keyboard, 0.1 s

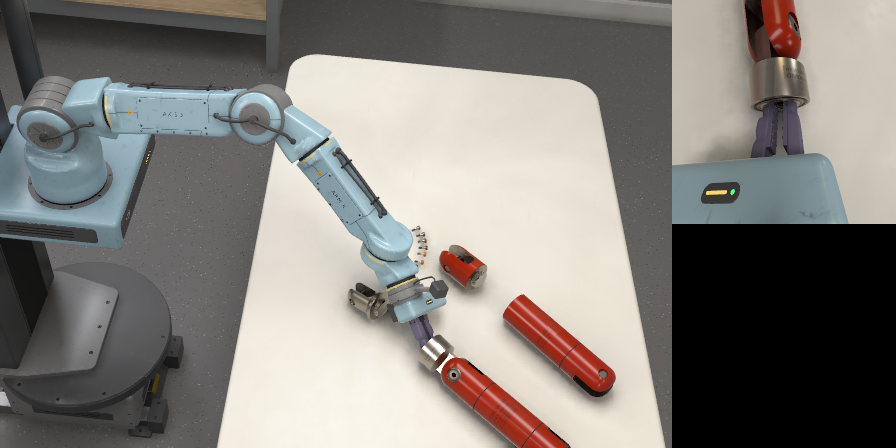R 243 1282 880, 41 51 -76, -68 -38 -62, 7. Base. Camera 1317, 5 74 67, 100 -6 0

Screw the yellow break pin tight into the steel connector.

> f1 i4 l5 x2
